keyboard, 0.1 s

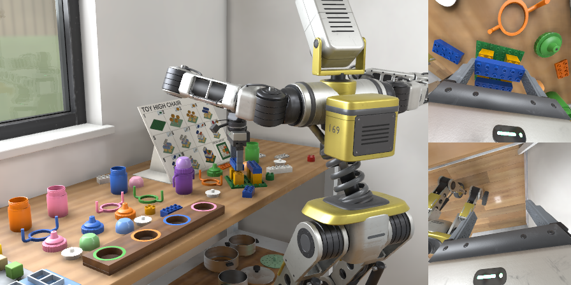R 511 376 1772, 0 100 0, 57 0 82, 107. L 77 471 1670, 0 100 0, -16 0 99, 95. Base. Camera 545, 0 23 97, 100 0 0

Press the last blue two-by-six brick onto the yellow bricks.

L> f1 x10
